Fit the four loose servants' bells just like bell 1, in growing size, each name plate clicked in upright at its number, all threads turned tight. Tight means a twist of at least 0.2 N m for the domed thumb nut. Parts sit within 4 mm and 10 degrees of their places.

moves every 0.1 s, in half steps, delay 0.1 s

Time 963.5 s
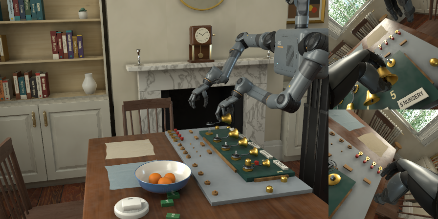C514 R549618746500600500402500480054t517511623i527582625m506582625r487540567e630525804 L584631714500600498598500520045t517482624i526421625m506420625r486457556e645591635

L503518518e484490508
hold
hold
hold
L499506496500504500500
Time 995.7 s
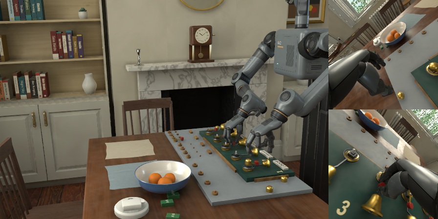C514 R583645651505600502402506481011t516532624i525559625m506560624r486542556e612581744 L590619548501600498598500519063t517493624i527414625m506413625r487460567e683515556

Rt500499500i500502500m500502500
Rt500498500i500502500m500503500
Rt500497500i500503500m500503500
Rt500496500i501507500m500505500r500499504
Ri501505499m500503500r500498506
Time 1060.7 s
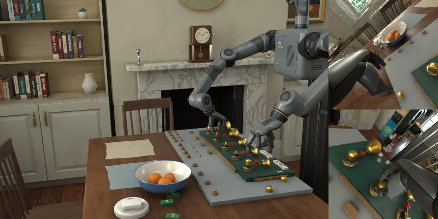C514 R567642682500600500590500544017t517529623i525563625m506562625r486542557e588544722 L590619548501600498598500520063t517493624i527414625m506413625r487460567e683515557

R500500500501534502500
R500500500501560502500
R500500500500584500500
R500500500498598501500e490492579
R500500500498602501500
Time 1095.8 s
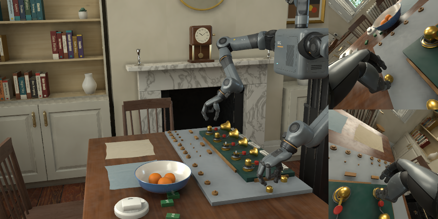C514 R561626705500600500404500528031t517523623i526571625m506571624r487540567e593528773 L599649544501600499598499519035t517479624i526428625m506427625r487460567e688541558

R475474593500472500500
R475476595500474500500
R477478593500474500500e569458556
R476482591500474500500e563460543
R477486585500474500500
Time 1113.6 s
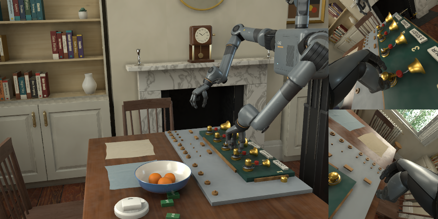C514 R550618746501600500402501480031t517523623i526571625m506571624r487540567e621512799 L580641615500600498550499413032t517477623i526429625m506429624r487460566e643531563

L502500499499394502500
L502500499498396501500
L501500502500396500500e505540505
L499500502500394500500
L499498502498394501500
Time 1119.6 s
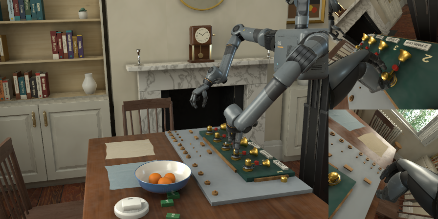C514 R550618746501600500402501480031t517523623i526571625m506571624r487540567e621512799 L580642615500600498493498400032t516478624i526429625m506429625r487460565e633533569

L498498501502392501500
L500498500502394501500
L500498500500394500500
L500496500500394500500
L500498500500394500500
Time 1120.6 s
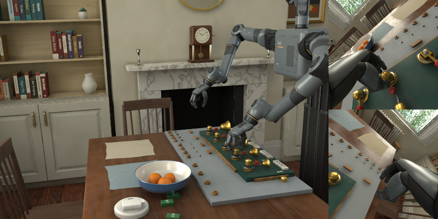C514 R550618746501600500402501480031t517523623i526571625m506571624r487540567e621512799 L581641615500600498595501532031t516477624i526429625m506429625r487460566e650544563

L502506501498396499500
L500504500498408499500
L502504499499424498500
L502502499498454501500
L504500499498484501500e490506511
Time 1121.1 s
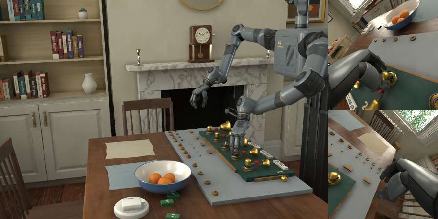C514 R550618746501600500402501480031t517523623i526571625m506571624r487540567e621512799 L580642616501600499536501593031t516477624i526429625m506429625r487460566e641560574

hold
hold
L500500500t500497500i500505500m500504500
Lt500495500i499507500m500506500
Lt500495500i499507500m500506500
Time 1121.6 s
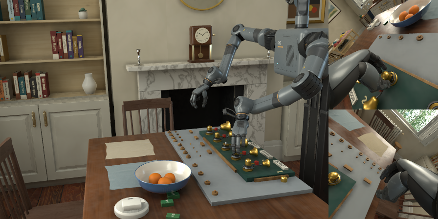C514 R550618746501600500402501480031t517523623i526571625m506571624r487540567e621512799 L581642616500600498530502595030t516476624i526430625m506430625r487460566e640561575

L500500500500502500500t500495500i499507499m500506499
L500500500500506500500t500501500i500502499m500506499
L501500502500514500500m500506500
L501500502500534500500t501493498i499506498m500502499
L501500502502558499500t502482495i499511497m500506496r500500498
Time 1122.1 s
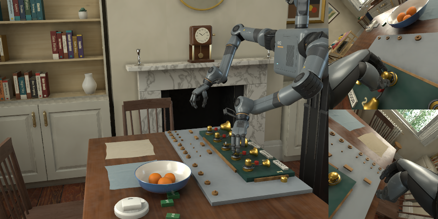C514 R550618746501600500402501480031t517523623i526571625m506571624r487540567e621512799 L581642615500600498535502594022t516474624i525434625m506438625r487460566e641560574

L501500502502584499500t503475492i499515496m500509495r500500497e526446456
L501500502500604500500t502481495i499513497m500508497
L500498500500610500500t502481494i499514496r500500497e538432455
L502498499502610499500t503478493i499515495m500509496r500500497
L502500501502612499500t503476492i499516495m500511495e526442474
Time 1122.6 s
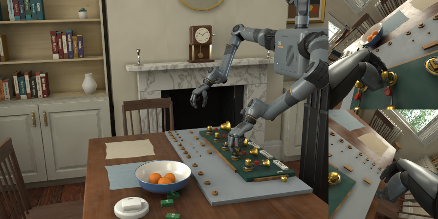C514 R550618745501600500402501480031t517523623i526571625m506571624r487540567e621512799 L581643615500600497592501540018t516471623i525435625m506438624r487459563e648546564

L502500501502612499500t503475491i499517494r500500497
L502500501504612499500
L502500501504610499500r500499497
L502500499502610499500
L502500499499610498500e444486523
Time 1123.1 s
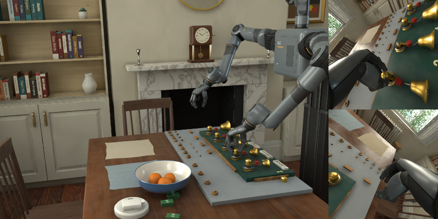C514 R550618746501600500402501480031t517523623i526571625m506571624r487540567e621512799 L580643615499600498579499439018t515471623i525436625m506438624r487459559e650534561

L502500499499612498500t505475491r500499498
L502500499501612498500
L504500499501610498500
L504500499499610498500
R501498498 L504500499498610499500
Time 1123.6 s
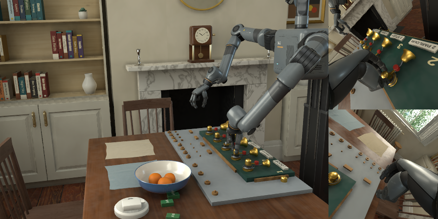C514 R550619746501600500402501480031t517523623i526571625m506571624r487540567e621512799 L580643615498600499485499401017t515471623i525435625m506438624r486458556e632535570

L504500499498610501500e429508570
L501500498500610500500
L501500498499608498500
L501498498498596499500
L501498498498578501500
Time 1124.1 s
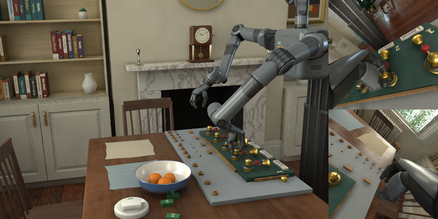C514 R550618746501600500402501480031t517523623i526571625m506571624r487540567e621512799 L579643616499600500407499464018t515471623i525436625m506438624r486458556e615538588

R502500499 L501500498500546500500
hold
hold
R499498498
L501498498t504481494i499513496m500508497
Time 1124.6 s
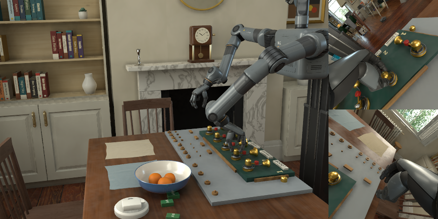C514 R550619746501600500402501480031t517523623i526571625m506571624r487540567e621512799 L579643616499600499400499502018t515471623i525436625m506438624r486458556e611536594

Lt502493499i500504499m500503499
L499496498501492502500t500501500i500499500m500499500
L499494498501474502500t500501500m500499500
L499492498500452500500t500501500i500498500m500498500e513494478
L502494499500426500500t501502500i500498500
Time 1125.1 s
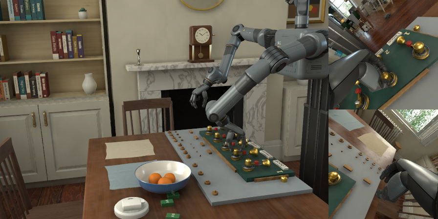C514 R550619746501600500402501480031t517523623i526571625m506571624r487540567e621512799 L580642615499600499401499489022t515474624i525434625m506436625r486458556e612536593

L501498502502404501500t501505500i501495500m500495499r500501502
L501498502502394501500t501504500m500494499r500501505
L501498502502392501500t501502500r500501505
L501498502502392501500m500498500r500501506
L501498502502392499500r500501505
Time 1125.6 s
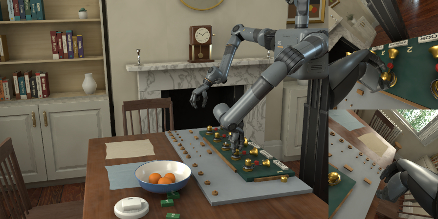C514 R550618745501600500402501480031t517523623i526571625m506571624r487540567e621512799 L580642615499600498446498416032t516477624i526429625m506429624r487459561e622536579

L499496504502392499500r500501505
L499496504501392502500r500500503
L499496502501392502500
L499496502502392501500
L501496502502392501500
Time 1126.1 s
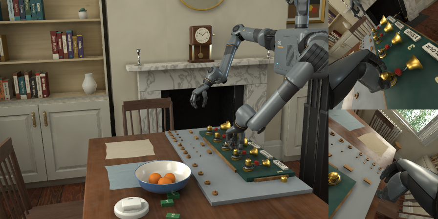C514 R550618746501600500402501480031t517523623i526571625m506571624r487540567e621512799 L580642615500600498540498408032t516477624i526429625m506429624r487460566e641533564

L500496500502392501500
L498496501501392502500
L501496502500392500500
L500496500500392500500
L500498500500392500500
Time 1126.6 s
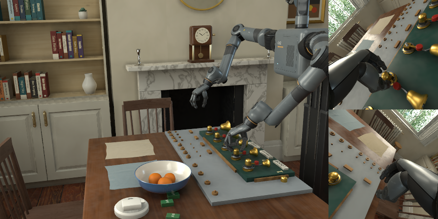C514 R550618746501600500402501480031t517523623i526571625m506571624r487540567e621512799 L581642615500600498599499483032t516477624i526429625m506429624r487460567e651535560

L501498502500392500500
L502498501498392501500e465558532
L502502499498392501500
L500502500498396501500
L504504499499406498500e468556545
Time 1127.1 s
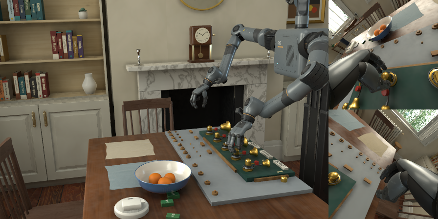C514 R550618746501600500402501480031t517523623i526571625m506571624r487540567e621512799 L580642616500600499569501573032t516477624i526429625m506429624r487460567e644551567

L504502499499422498500
L504500501498454501500
hold
hold
L501500498499498498500
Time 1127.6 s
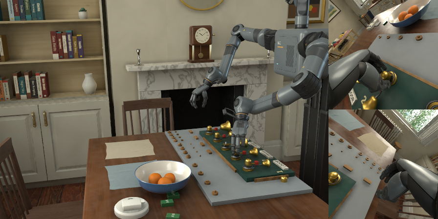C514 R550618746501600500402501480031t517523623i526571625m506571624r487540567e621512799 L581642616500600498530502595032t516477624i526429625m506429624r487460567e640560575

hold
L498498501500500500500
hold
hold
L502500499t500495500i499507499m500505500
L502502499
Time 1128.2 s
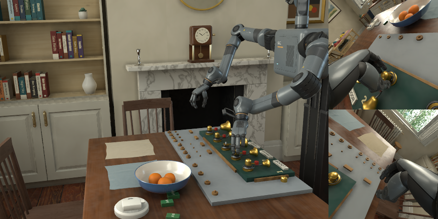C514 R550618746501600500402501480031t517523623i526571625m506571624r487540567e621512799 L581642616501600498529502596032t516477624i526429625m506429624r487460567e639560575

L500502500t500495500
L501500502500502500500t500496500i500499500m500505500
L501500502500506500500t500501500i500499500
L500500500500514500500m500505500
L500500500500534500500t501494498i500504499m500502499
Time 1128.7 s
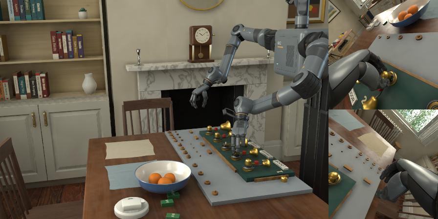C514 R550618746501600500402501480031t517523623i526571625m506571624r487540567e621512799 L581643616501600498531502595022t516473624i525433625m506436625r487460567e640560575

L500500500500558500500t502484496i499508498m500506497r500500497e513462470
L500500500502582501500t502483496
L500498500502600501500t501483496i499509498m500507497r500500497
L500498500500608500500t502482494i499510497m500507497r500500497e536434457
L500498500500610500500t502480493i499512497m500509496r500500497
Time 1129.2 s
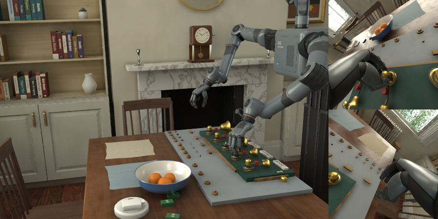C514 R550618746501600500402501480031t517523623i526571625m506571624r487540567e621512799 L581643615500600498581501559019t517470623i525434624m506437624r487460564e646550566

L498498501502608499500t503477492i499513496m500510496r500500497e528440472
L498498501502608499500t503476492r500500497
L501498502502610499500i499513496
L501498502502610499500r500499497
L501498502504610499500
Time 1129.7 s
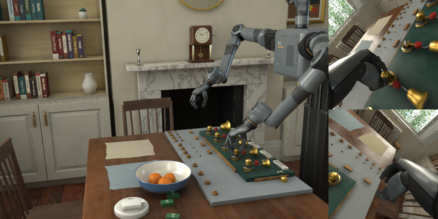C514 R550618746501600500402501480031t517523623i526571625m506571624r487540567e621512799 L581643615500600497592499461018t516470623i525434624m506437624r487460559e651536560

L501498502504606499500e455492518
L501498502501594498500r500499499
L503498503499578498500
L503498503499546498500
hold
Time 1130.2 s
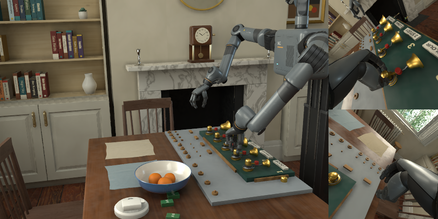C514 R549619746501600500402501480031t517523623i526571625m506571624r487540567e621512799 L580643615499600498524499403018t517470623i525434625m506438624r487458557e639534565

L504498501
hold
Lt503473489i499516495m500512494r500499500
L505498503502502499500t504466484i498520493m500515492
L505498503502506499500t504465483m500516492
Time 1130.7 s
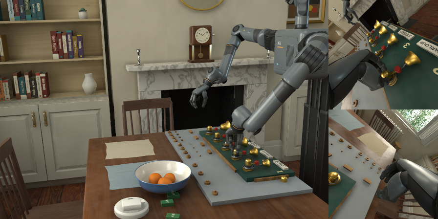C514 R549619746501600500402501480031t517523623i526571625m506571624r487540567e621512799 L580643615499600498517498401017t517469623i525434625m506438624r486457557e638534566

L505498503500512500500i498521492
L505498503500518500500
L505498503499532498500
L507498502499544498500
L507498502499550498500
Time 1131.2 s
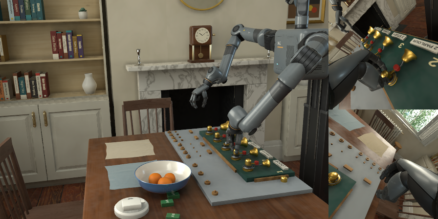C514 R549619746501600500402501480031t517523623i526571625m506571624r487540567e621512799 L580643615499600499496499400017t517469623i525434625m506438624r486457557e635535568

L508498500499552498500
L508498500500552500500
L510498499500552500500
L510498499499552498500
L510498497499554498500
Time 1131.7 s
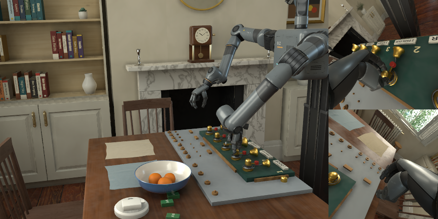C514 R549619746501600500402501480031t517523623i526571625m506571624r487540567e621512799 L579643615498600499449499414017t517469623i525433625m506438624r486457557e626537575

L509498496499554498500
L511498495498552499500
R503496497 L511498493498546499500t500466484
L513498493499538498500
L512498491499522498500
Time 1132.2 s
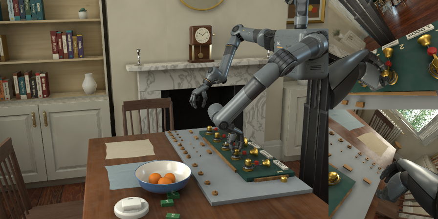C514 R549619746501600500402501481031t517523623i526571625m506571624r487540567e621512799 L578643616499600500416499445016t521468623i525432625m506440624r486457557e618538584

Lt498466484i498523491m500512493
hold
hold
L512496491498502499500t498482494i499512497m500506497
Lt501500500i500500501m500501500
Lt500501500i500499500m500499500
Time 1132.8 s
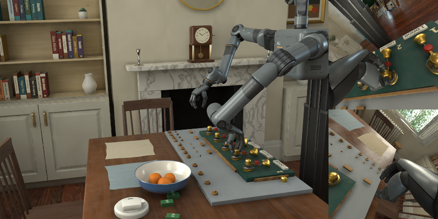C514 R549619746501600500402501480031t517523623i526571625m506571624r487540567e621512799 L579643616499600500413499450016t521469623i525432625m506440624r486457557e617539586

R506498500 Lt499501500i500499500m500498500
L508500492t499501499i500498499m500498499
R501498498 Lt500501499i500497500m500499499
Lt499507500i501493500m500492499r500501504
R498500501 Lt498508500i500495500m500491499r500501505
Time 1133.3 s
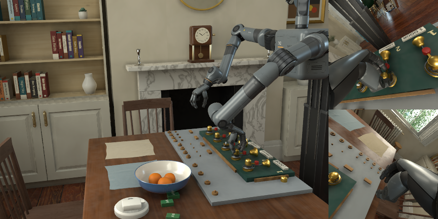C514 R550618745501600500402501480031t517523623i526571625m506571624r487540567e621512799 L580643615499600499413499451025t520473623i526429625m506434624r486457557e617538585

R501500502 Lt497506501i500498500m500491500r500501505
L501500502t498502500m500497500r500501505
L501494502m500501501r500501504
L501482502t499499500r500501504
L507472494501502502500i500501500
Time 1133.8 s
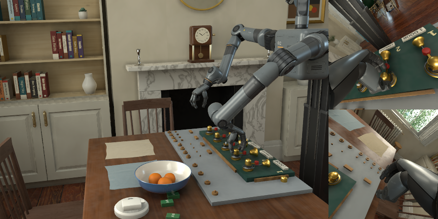C514 R550619746501600500402501480031t517523623i526571625m506571624r487540567e621512799 L580642615499600499413499450036t518479623i526426625m506427624r487459565e617538585

R499498498 L517470479501506502500
L532476456500510500500
L551488433499512498500
L561500418500512500500
L563506415500512500500
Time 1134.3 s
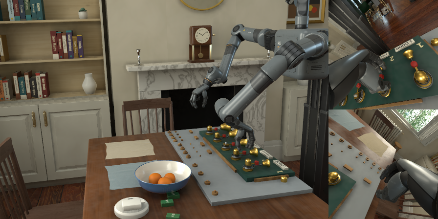C514 R550618746501600500402501480031t517523623i526571625m506571624r487540567e621512799 L589636604499600499409498458035t517479624i526427625m506428625r487459566e622530577

L565510415499512498500e542482464
L565510417499512498500e539482469
L563512417500512500500e538486471
L563516417500512500500
L561522418500512500500
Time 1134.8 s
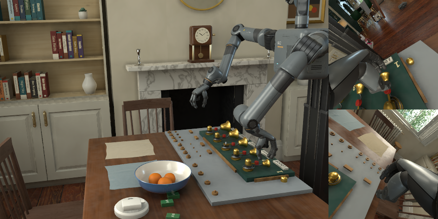C514 R550618746501600500402501480031t517523623i526571625m506571624r487540567e621512799 L607639580499600499405499468035t517479624i526427625m506428625r487459566e634525567

L558528421500512500500
L547532436499512498500e531520486
L531534459498512499500
L516528481498510501500
L503512495
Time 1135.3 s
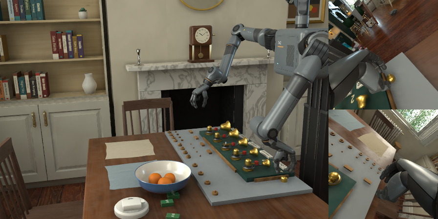C514 R550618745501600500402501480031t517523623i526571625m506571624r487540567e621512799 L619647564499600499402499479035t517479624i526427625m506428625r487459566e643529563

L500502500
hold
hold
L501510498
L501520498
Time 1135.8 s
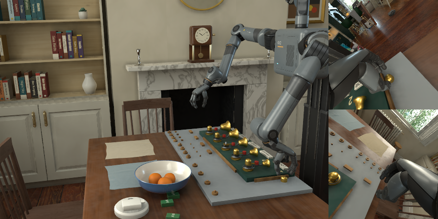C514 R550618746501600500402501480031t517523623i526571625m506571624r487540567e621512799 L619649564499600499402499481035t517479624i526427625m506428625r487459566e643530563

L502524499
L501522502
L500518500
L500512500
hold
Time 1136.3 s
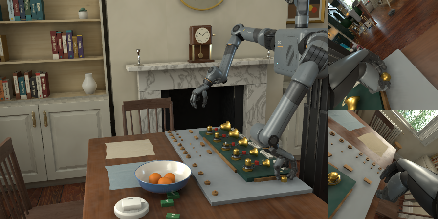C514 R550618746501600500402501480031t517523623i526571625m506571624r487540567e621512799 L620654563499600499402499481035t517479624i526427625m506428625r487459566e641534564

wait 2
Lt500495500i500505500m500505500
hold
Li500505500m500505500
Lt500496500i499505500m500505500
Lt500496500i500505500m500505500
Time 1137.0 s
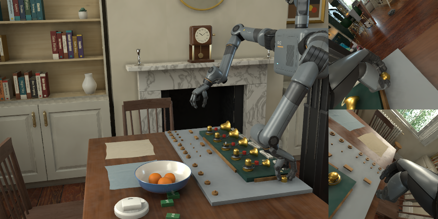C514 R550618746501600500402501480031t517523623i526571625m506571624r487540567e621512799 L620655563499600499402499481026t517475624i525432625m506432625r487459566e641535564

Lt500496500i499505500m500505500
Lt500501500i499506500m500500499
Lt500495499i500502499m500503499
Lt501487496i500505498m500506497r500500498
Lt502482495i500505497m500508497r500500497
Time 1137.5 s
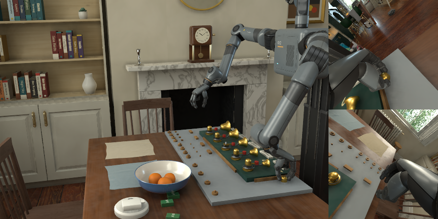C514 R550618746501600500402501480031t517523623i526571625m506571624r487540567e621512799 L620655563499600499402499481022t517474624i525438625m506435625r487459566e641535564

L500494500t502484496i500506498
L501482502i499507498r500500497
L499466502500492500500r500500497
L499454502500480500500
L491446513500460500500t501484496m500508497r500500497
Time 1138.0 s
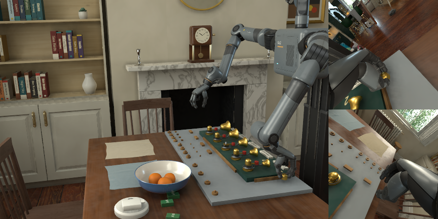C514 R550618746501600500402501480031t517523623i526571625m506571624r487540567e621512799 L620651564499600499402499478019t517472623i525437624m506436625r487459562e642532563

L482448534502440499500t501482495i499508498m500509497
L472456553502426499500t502480494i499509497m500510496r500499497
L467468562500420500500i499510497m500511496
L464476567500418500500r500499498
L462484570502414499500r500499498e525488491
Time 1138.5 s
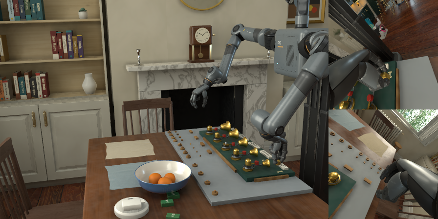C514 R550618746501600500402501480031t517523623i526571625m506571624r487540567e621512799 L614639574499600499430498429018t517471623i525437624m506436625r487458558e650526560

L463490572502410499500e529486490
L463494572500408500500e531490492
L463494572500404500500
L463494572501400502500
L463496572501400502500
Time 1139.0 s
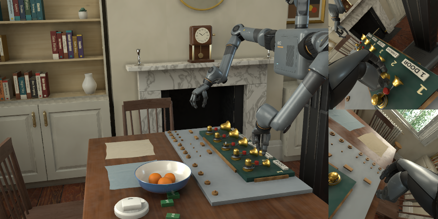C514 R550618746501600500402501480031t517523623i526571625m506571624r487540567e621512799 L603636593501600498509498400018t517471623i525437624m506436625r486458556e657523558

L461496572501398502500
L463496572501396502500
L465496571498398501500
L465496571498400501500
L462496574499400502500e461582516
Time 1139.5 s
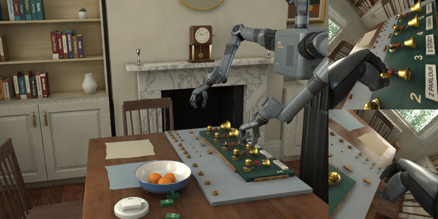C514 R550618746501600500402501480031t517523623i526571625m506571624r487540567e621512799 L593635613501600499587499450018t517471623i525438624m506436625r486458556e663528556

L462498574499402502500
L462498574498406501500
L462500574498410501500
L462500574498412501500e417602592
L465502571498416499500e423592607
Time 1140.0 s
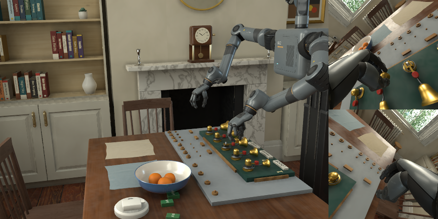C514 R550618746501600500402501480031t517523623i526571625m506571624r487540567e621512799 L582634632500600499593500538018t517471623i525438624m506436625r486458556e647554568

L468504568498420499500e437582616
L475510556498426501500e457568611
L483518538498434501500e474552591
L492518519498454501500e487532561
L500508506500480500500
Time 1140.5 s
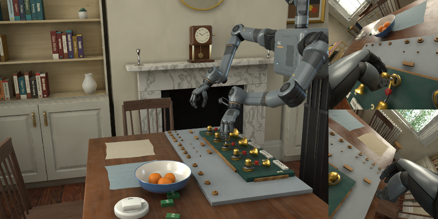C514 R550618746501600500402501480031t517523623i526571625m506571624r487540567e621512799 L574636648500600499544501590018t517471623i525438624m506436625r486458556e633574595

L500500500500496500500
hold
hold
L498506499
L495510495
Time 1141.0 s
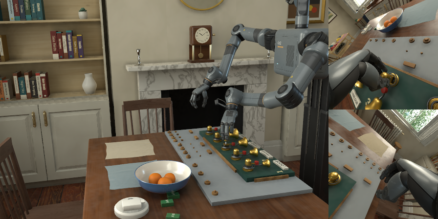C514 R550618746501600500402501480031t517523623i526571625m506571624r487540567e621512799 L574637648500600498536501593018t517471623i525438624m506436625r486458556e632576598

L497514495
L499514498
L502512499
L500510500
hold
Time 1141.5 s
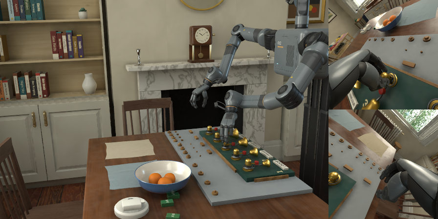C514 R550618746501600500402501480031t517523623i526571625m506571624r487540567e621512799 L573641647500600498536501593018t517471623i525438624m506436625r486458556e633576599

hold
hold
L500500500500526500500t502477492i499510497m500512495
L499500502500556500500t503475491i499511496
L499500502500578500500e500454438
